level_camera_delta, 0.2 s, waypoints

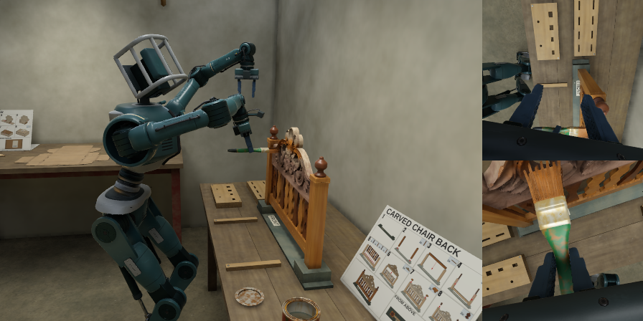R 48 361 1491, 31 95 3, 9 1 -100, 20. L 29 158 1755, 0 100 0, 100 0 -9, 54. Base. Camera 1419, 1 27 96, 100 -2 0

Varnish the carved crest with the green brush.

R508496458500500500480 L500500500 B500500500
